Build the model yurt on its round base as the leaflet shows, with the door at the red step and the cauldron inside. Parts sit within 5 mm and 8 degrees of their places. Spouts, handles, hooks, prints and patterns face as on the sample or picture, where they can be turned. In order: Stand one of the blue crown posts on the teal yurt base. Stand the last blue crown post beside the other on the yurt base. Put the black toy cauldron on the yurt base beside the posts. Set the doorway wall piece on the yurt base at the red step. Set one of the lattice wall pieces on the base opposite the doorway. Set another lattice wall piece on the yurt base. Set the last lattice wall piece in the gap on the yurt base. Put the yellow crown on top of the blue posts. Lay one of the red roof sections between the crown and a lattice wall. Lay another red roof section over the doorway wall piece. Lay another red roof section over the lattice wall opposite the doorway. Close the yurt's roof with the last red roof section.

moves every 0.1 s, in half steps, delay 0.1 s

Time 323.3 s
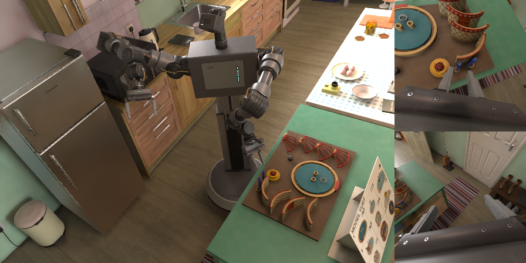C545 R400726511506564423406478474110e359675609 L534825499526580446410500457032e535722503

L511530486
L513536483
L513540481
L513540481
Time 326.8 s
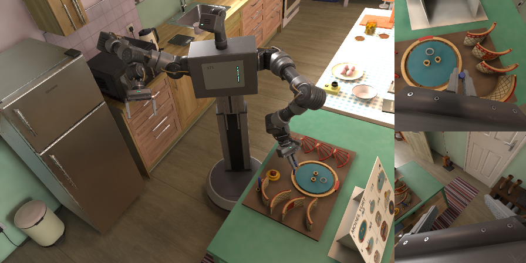C545 R400726511506564423406478474110e359675609 L580821486528580447412500453010e597718500

L601532484500498502500e637546579
L580530487e595540568
L550524492500500500500e546532538
L526518495e513524514
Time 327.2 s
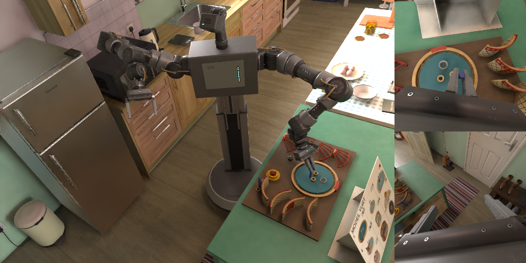C545 R400726511506564423406478474110e359675609 L600827483529580447413500451010e630728518

L510514496e494514494
R502502496 Le490514490
L506508498
L510508500
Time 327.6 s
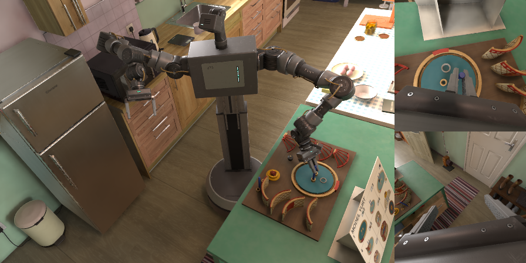C545 R399726511506564423406479474110e359675609 L603828482530579447413500451010e636732523

Le483504485
hold
hold
hold
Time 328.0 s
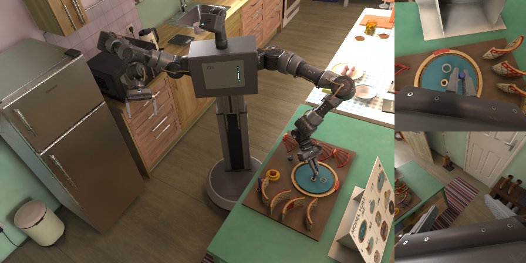C545 R400726511506564423406478474110e359675609 L604828483530580447413500451010e637734524

hold
L506510498
L506514500500500502500
L506516500
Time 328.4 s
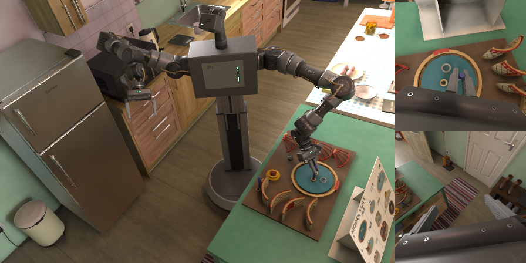C545 R400726511506564423406478474110e359675609 L603829483530580447413500451010e637734524

L506518500
L506518500
L506518500
L506518498
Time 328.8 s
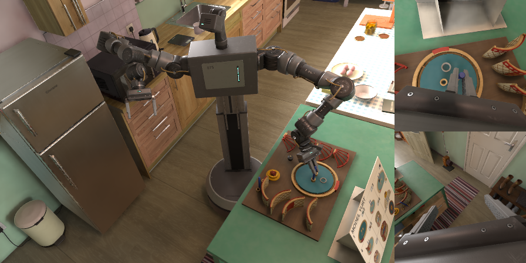C545 R400726511506564423406478474110e359675609 L603831483529580447413500451010e637735525

L506520498
L506520498
L506520498e486514489
L506522498e488518490
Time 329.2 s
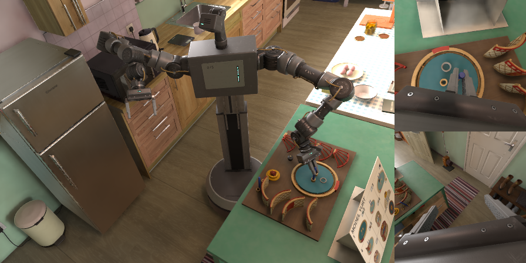C545 R400726511506564423406478474110e359675609 L603832483530579447413500451010e636736525

L506524498e488520492
L506524498e486518491
L506522498
L506528498
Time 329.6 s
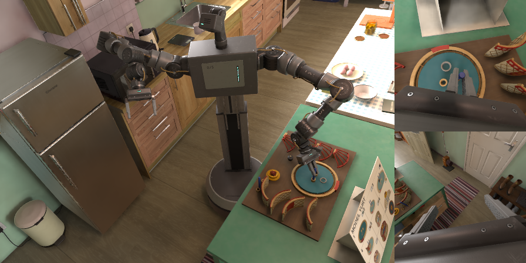C545 R400726511506564423406478474110e359675609 L603834483530579447413500451010e637739526

L506532498
L506536498
L506542498
L506546498
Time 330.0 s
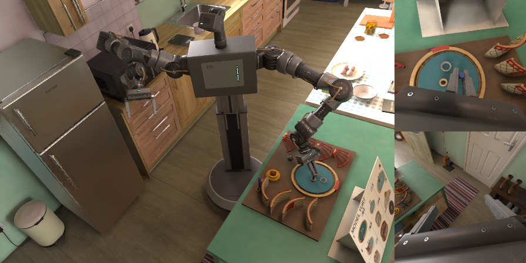C545 R399726512506563423406478474110e359675609 L603834483531578446413500451010e637740526

R514504487 L510514494504500504500 B500500500
hold
hold
R504496496500500500500
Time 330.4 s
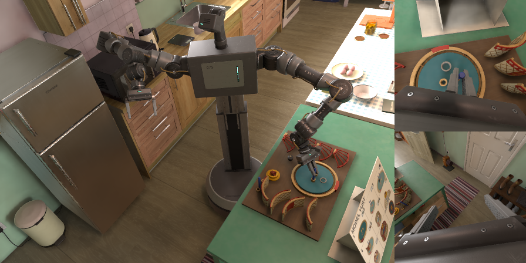C545 R400727511506564423406478474110e359675609 L603834483530579447413500451010e637739526

R502498500
hold
L508508496502500502500
hold
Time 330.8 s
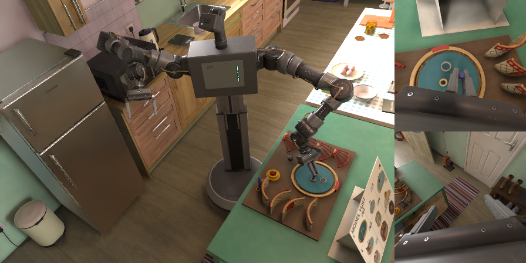C545 R400726512507564423406479474110e359675609 L603834483530579447413500451010e638739526

hold
L506508498
L506506500500500500500
hold
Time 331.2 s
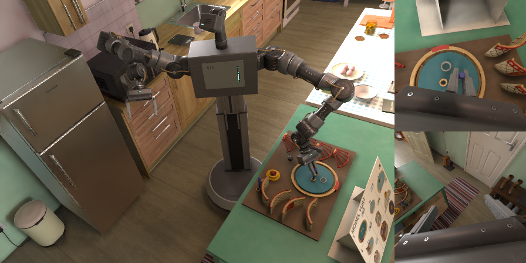C545 R400726511507564423406479474110e359675609 L603834483529580448413500451010e638739527

hold
hold
hold
L506506498500500502522
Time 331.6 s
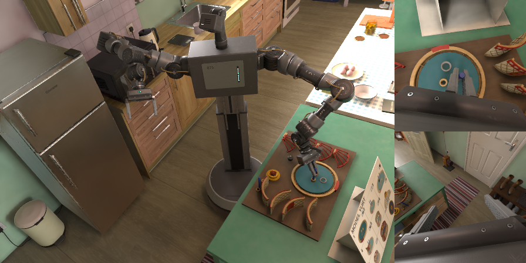C545 R400726511507564423406479474110e359675609 L603834483529580448413500451010e638739527

hold
hold
hold
L506508500
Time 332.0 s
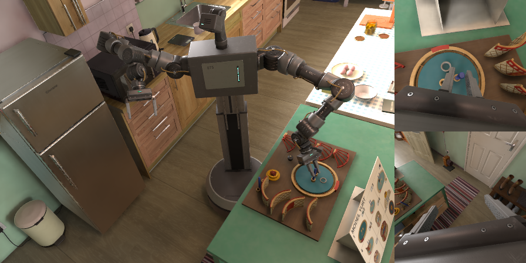C545 R400726511507564423406479474110e359675609 L603834483529580448413499451032e638739527

hold
L506508500
L504506502500500500500
L500498506
L496486512
L495476516
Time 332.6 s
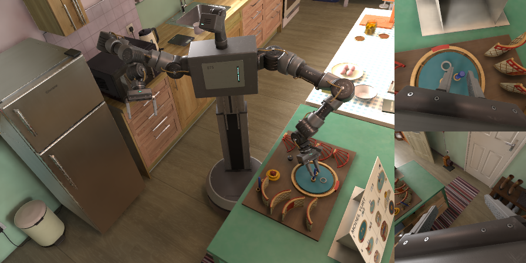C545 R400726511507564423406479474110e359675609 L603833484529580448413499451032e638739527

L495470518
L499476514
L502486508500500498500
L504494502500502500500
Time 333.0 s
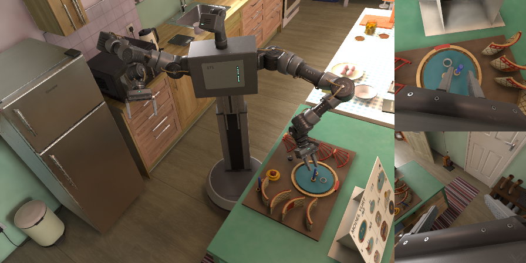C545 R400726511507564423406479474110e359675609 L600827488529580447413499451032e637736525

L500496498502506500500
L496498496502514500500
L486498493502522502500
L480498491502530502500
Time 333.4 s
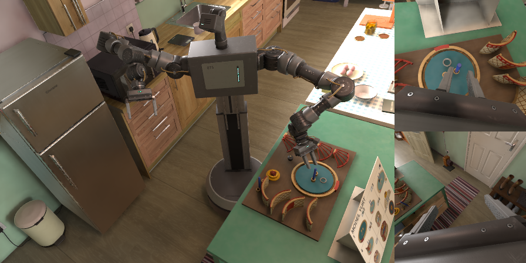C545 R400726511507564423406479474110e359675609 L599824488527580446410500455032e637735525

L474500491502536502500
L472504491502540502500
L470506491504540502500
L468506491502540502500
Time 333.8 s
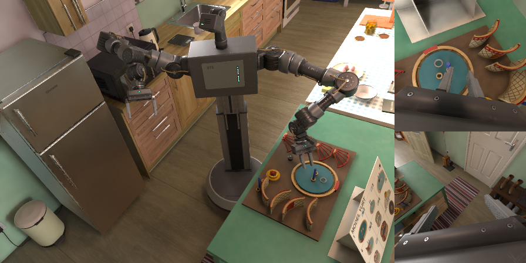C545 R400726511507564423406479474110e359675609 L593822487513581443403500477032e644735533

L466506491502542502500
L466506493502542502500
L466506493502540502500e498498494
L468506493500540502500e492494488
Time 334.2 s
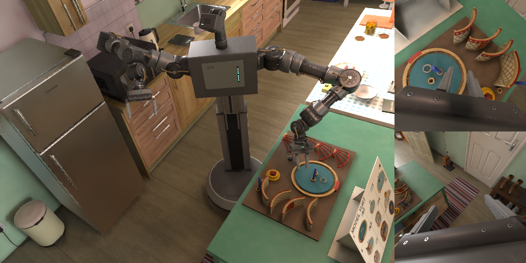C545 R400726511507564423406479474110e359675609 L585822485497582443400500506032e648736539

L468506493500540502500e491496486
L468506495502540502500
L468504495502540500500
L468506493502540500500
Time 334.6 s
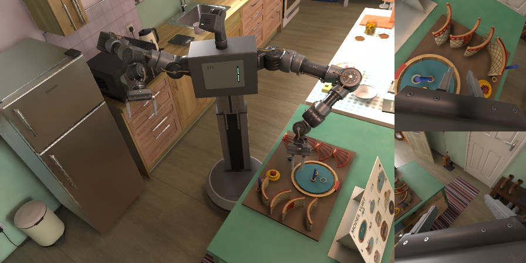C545 R400726511507564423406479474110e359675609 L578822484480582446406499534032e649736540

L468506495502538500500
L468506495502538500500
L468504495502538500500
L470504495502538500500
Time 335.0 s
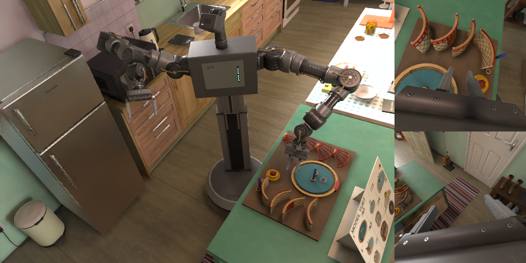C545 R400726511507564423406479474110e359675609 L570823483467583455419500559032e648736538

L470504495502540498500
L468506497502540498500
L468506497502538500500
L470506497502538500500
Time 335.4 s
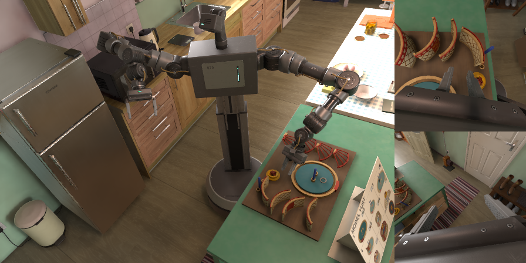C545 R400726511507564423406479474110e359675609 L564823482457584466438500579032e644735533

L472504495500540498500e460490454
L470504495500540498500e456486450
L470504497500538498500
L472504497502538498500
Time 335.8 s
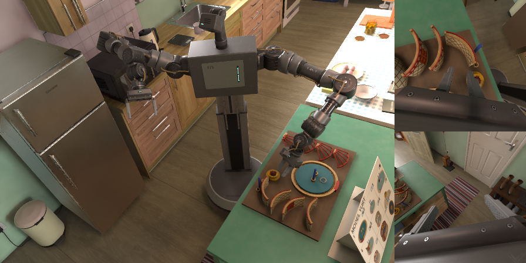C545 R400726511507564423406479474110e359675609 L557823482450584480463500593032e639734527

L472502497502540498500
L472504497500540498500
L472504497500538498500
L472506497500538498500
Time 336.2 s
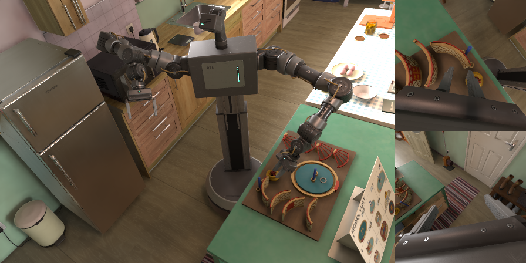C545 R400726511507564423406479474110e359675609 L550823481448585495490500599032e631732519

L474504497500540498500
L474504497500540498500
L474504497500538498500
L474504497500538498500
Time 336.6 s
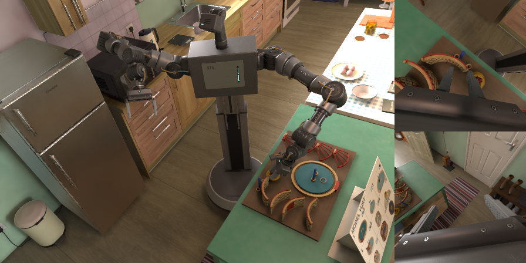C545 R400726511507564423406479474110e359675609 L545823481450586509518500598032e622731512

L474504497500538498500
L474504495498538498500
L478504497498534498500
L482502497500528500500
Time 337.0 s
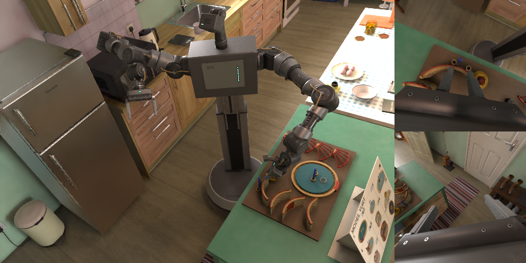C545 R400726511507564423406479474110e359675609 L539824480455587522544500590032e609729505

L488504498500520500500
L496504498500512500500
hold
L502502498
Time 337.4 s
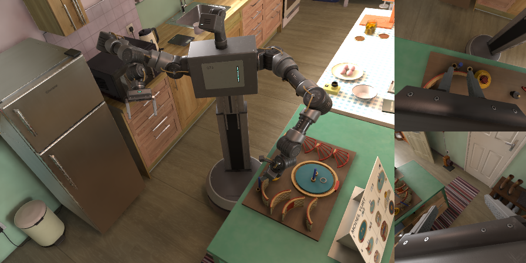C545 R400726511507564423406479474110e359675609 L535824480459587528557500582032e602728502

hold
hold
hold
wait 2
L504504500
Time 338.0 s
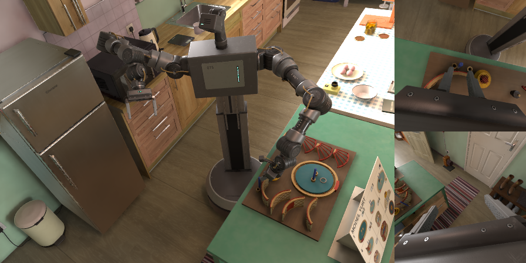C545 R400726511507564423406479474110e359675609 L535824480459587528558500582032e601728502

L504506500
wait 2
L502502498
hold
L502504500
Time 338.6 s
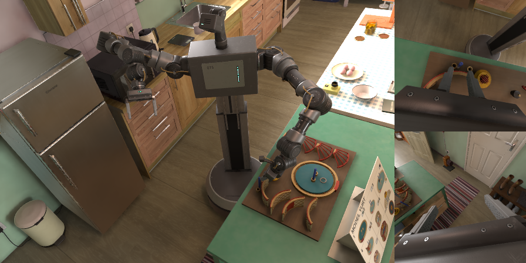C545 R400726511507564423406479474110e359675609 L536824480459587528558500582032e601728502

L500510502
L496518504500500498500
L490528506
L488536508
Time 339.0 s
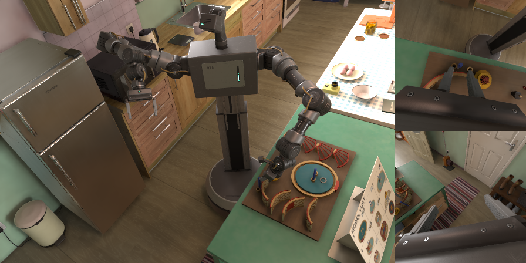C545 R400726511507564423406479474110e359675609 L535826481460587528558500582032e601729501

L486542511
L486540509498500500500
L486538511
L490534508
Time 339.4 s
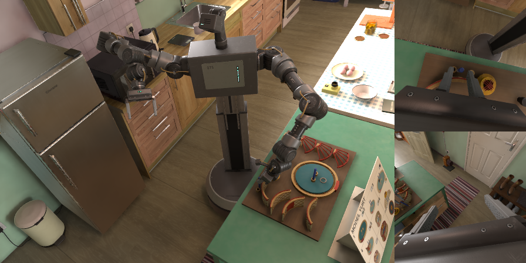C545 R400726511507564423406479474110e359675609 L532834483460588528558500582032e598734501

L492530506
L494524504
L496516504
L498512502
